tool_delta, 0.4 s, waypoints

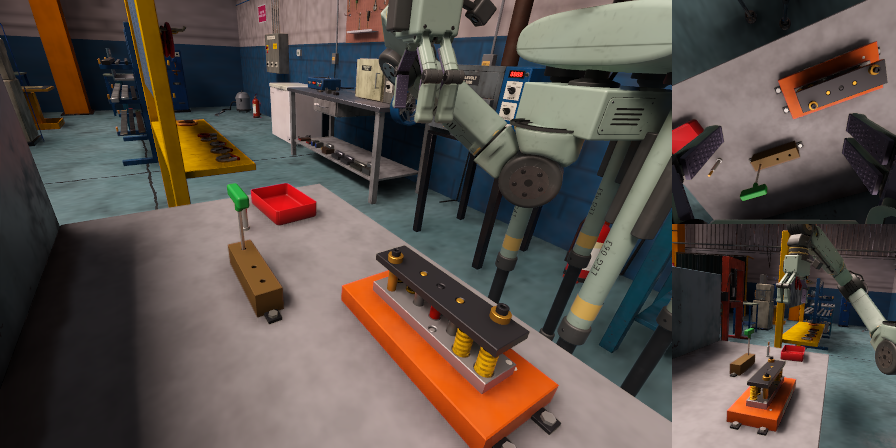R 111 66 480, 0 100 0, 14 0 -99, 120. Base. Camera 364, 1 45 89, 100 -3 0

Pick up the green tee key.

R500500500 B552498389
